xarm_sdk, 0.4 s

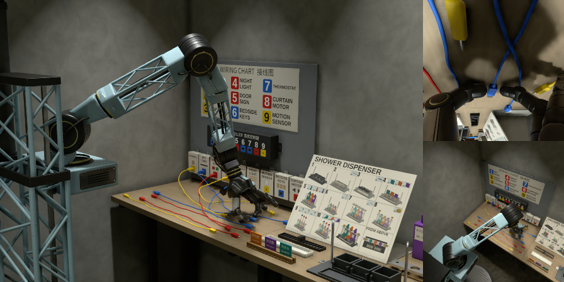R 669 -294 7, 11 -41 -90, 99 6 9, 23, tips 0 -24 157, 30 125 157, 0 22 160, -30 125 156. Base. Camera -884 -1632 700, 69 70 -18, 71 -70 0
arm.set_servo_cartesian([668.8, -293.7, 7.3, 174.2, 24.7, 90.9])
arm.set_gripper_position(130)
arm.move_thumb(0.0, -24.4, 157.3)
arm.move_index(30.3, 125.1, 156.6)
arm.move_middle(0.0, 22.1, 159.9)
arm.move_ring(-30.3, 124.7, 156.4)
base.move(0.0, 0.0, 0.0)

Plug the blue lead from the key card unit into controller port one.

arm.set_servo_cartesian([669.4, -293.2, 3.7, 174.0, 24.7, 90.9])
arm.set_gripper_position(103)
arm.move_thumb(0.0, -21.5, 157.7)
arm.move_index(30.3, 125.0, 156.8)
arm.move_middle(0.0, 18.6, 159.9)
